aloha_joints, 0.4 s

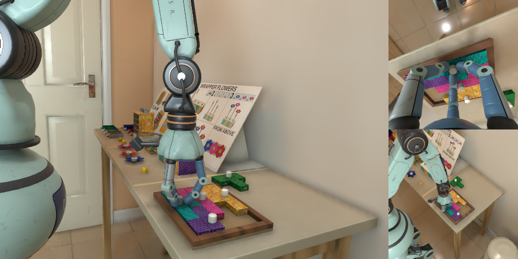R joints 16 26 137 10 10 -66, 296 -95 35, 0 -1 -100, 76 65 -1, 16, tips 0 -17 145, 14 8 145, -14 8 145. Torso joints 280. Base. Camera 82 -620 285, 41 89 -18, 91 -41 4
[0.283, 0.449, 2.388, 0.167, 0.181, -1.146, 0.12, 0.000, -0.017, 0.145, 0.014, 0.008, 0.145, -0.014, 0.008, 0.145, 0.280, 0.000, 0.000, 0.000]

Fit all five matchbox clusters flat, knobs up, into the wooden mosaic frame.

[0.251, 0.379, 2.350, 0.115, 0.294, -1.078, 0.22, 0.000, -0.023, 0.147, 0.020, 0.011, 0.147, -0.020, 0.011, 0.146, 0.280, 0.000, 0.000, 0.000]
